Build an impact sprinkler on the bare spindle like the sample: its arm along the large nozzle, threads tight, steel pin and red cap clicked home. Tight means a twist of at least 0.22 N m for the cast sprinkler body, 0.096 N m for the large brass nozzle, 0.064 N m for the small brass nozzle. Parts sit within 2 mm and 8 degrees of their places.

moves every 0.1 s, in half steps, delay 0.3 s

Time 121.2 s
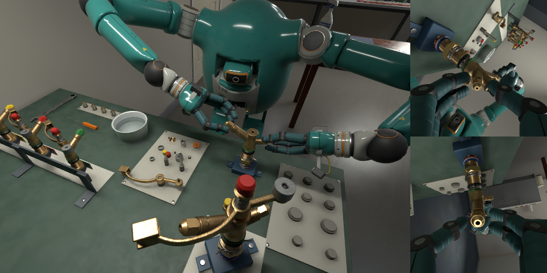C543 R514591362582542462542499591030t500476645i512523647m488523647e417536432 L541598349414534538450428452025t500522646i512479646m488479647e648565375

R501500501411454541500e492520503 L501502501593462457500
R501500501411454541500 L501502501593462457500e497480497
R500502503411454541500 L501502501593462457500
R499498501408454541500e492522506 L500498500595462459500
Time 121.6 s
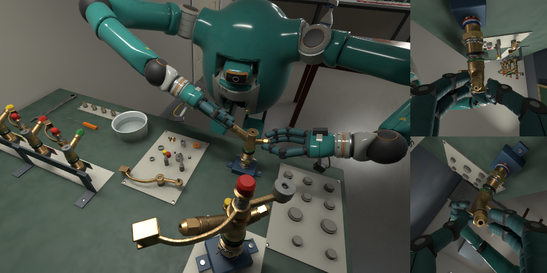C543 R514591362582542462496572570030t500476645i512523647m488523647e414541432 L541598349414534538461504408025t500522646i512479646m488479647e647560374

R500500500411454541500 L501500501596462457500
R501500501411454541500 L501502501593464457500
R500504503411454541500 L501504501593464457500
R499502501411454541500 L501500501593462457500
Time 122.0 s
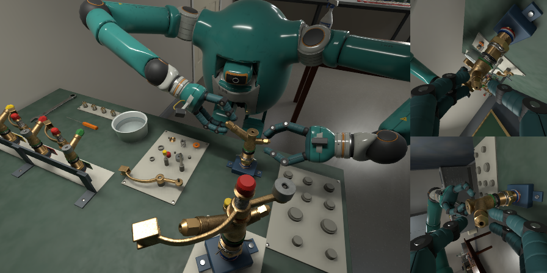C543 R514591362582542462456590503030t500476645i512523647m488523647e413546433 L542598349414534538498572431025t500522646i512479646m488479647e646556374

R500502500411454541500e494534503 L500498503593462457500
R500502500411452541500 L500498503595462456500
R500502500411452541500 L500498503593464457500
R500502500417456538500e497534503 L500500503588466460500
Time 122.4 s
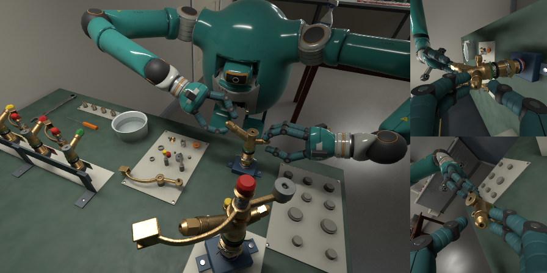C543 R514591362582542462443558442030t500476645i512523647m488523647e411552434 L542599350414534538532594488025t500522646i512479646m488479647e646554373

R500500500448474524500 L501500501555478476500
L500500500520492491500
R500500500497498500500
hold
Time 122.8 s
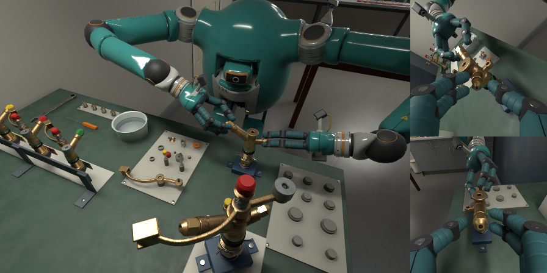C543 R514591362582542462461494408030t500476645i512523647m488523647e410560435 L542598350414534539551567554025t500522646i512479646m488479647e645552373

hold
R500502500508504497500t500504500i500495500m500496500 L501498499493502504500t500495500i500504500m500505500
R499502501514508494500t500505500i500494500m500495500 L501498499486504506500i500505500m500506500
R499500501516508493500t500505500i500494500m500495500 L500500500484506507500t500494500m500506500
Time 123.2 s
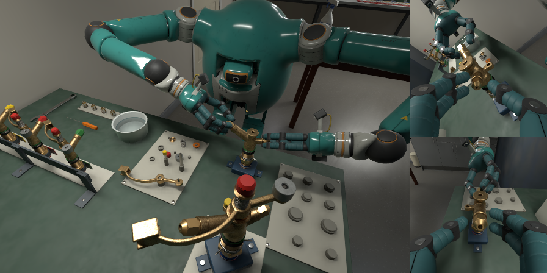C543 R514591362583542462463491408030t500476645i512523647m488523647e410561435 L542599350414534539551564557025t500522646i512479646m488479647e645552373

R500498500516508493500t500505500i500494500m500495500 L500502500484506507500t500494500i500505500m500506499
R501500499516508493500t500505500i500494500m500495500 L500502500484506507500t500495500i500505500m500506499
R500500500514508494500t500505500i500494500m500495500 L500500500484506507500t500495500i500505500m500506500
R500500500514508494500t500505500i500494500m500495500 L500500500486506506500t500494500i500505500m500505500
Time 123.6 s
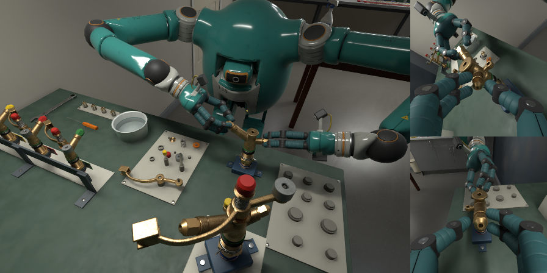C543 R514592363583542462458501409020t500480645i512518647m488518647e410560435 L542598350414534538550571549015t500516646i512484646m488485647e645552373

R500500500514508494500t500502499i500497499m500498499 L500500500486506506500t500499500i500505500m500505500
R501500501521510490500t500506497i500495497m500495497 L500500500479510510500i500505500m500500499
R501500501533516484500t500510495i500493496m500492496 L500500500465514516500t500495498i500501499m500503499e499498499
R501500501554528474500 L499502499442522527500t500490496i500503498m500505498
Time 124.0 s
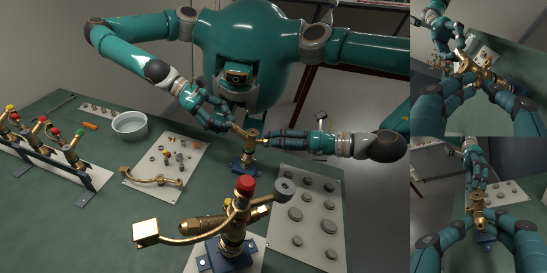C543 R514592362582542462453513413013t500484646i512513648m488515647e410558435 L542599350414534538549579538005t500512646i512489647m488490647e646552373

R501498501575538465500m500490497 L499500499422530535500t500488495i500505497m500508497
R501498501585544460500t500508497i500493498e504462496 L499500499412536540500
R500498503588544460500 L499498499411536541500t500492497m500506498e503510500
R500498503588544460500 L499498499411536541500
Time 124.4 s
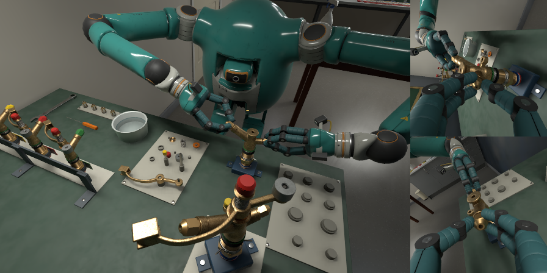C543 R514591362582542462445546431010t500486644i512512646m488516646e411555434 L542599350414534538538593503004t500511646i512490646m488491647e646553373

R503498503588544460500 L499498499410536540500
R503498503588544460500 L500498500410536540500
R501498504588544460500 L500498500411536541500t500491496i500506498m500507497
R504498504586544459500 L500498500411536541500t500492497
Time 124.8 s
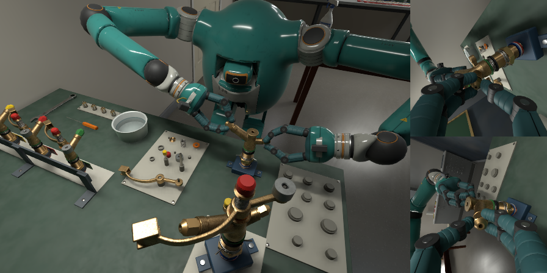C543 R514591362582542462452588494010t500486645i512512647m488516647e412549433 L542599349414534539503578437003t500510646i512490646m488491647e646555373

R504496504585544460500 L500498500411536541500i500505498m500506498
R504496504585542460500 L500498500411536541500
R504496504586542459500 L501498501411534541500i500506498e503510503
R504494504588544460500 L501500501411534541500
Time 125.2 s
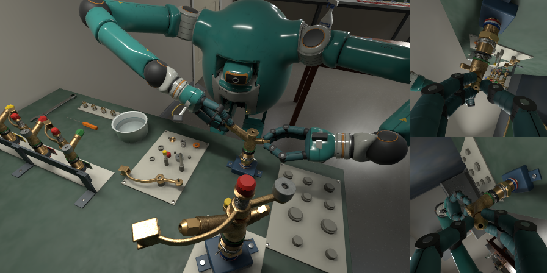C543 R514592361582542461488579561010t500486645i512511647m488515647e413543433 L541598349414534539465518408003t500510646i512490646m488491647e646559374

R506494503588544460500 L501500501410536540500t500491496i500507497m500508496
R506494503586542459500 L501500501410536540500t500490495
R506494503586542459500e510476496 L501500501411536541500i500507497m500509496
R506492503585544460500 L501500501411536541500
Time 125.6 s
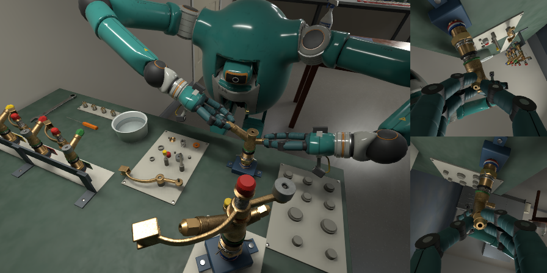C543 R513592361582543462531524592010t500485645i512511647m488515647e415539432 L541598349414534539449448432003t500510646i512490646m488491647e647562374

R504492501585544460500 L501502501411536541500m500508497
R504494501586544459500i500496498m500494498 L503502500411534541500e503524503
R504494501586542459500e517472494 L503502500411536541500
R504494501586542459500 L503502500410536540500
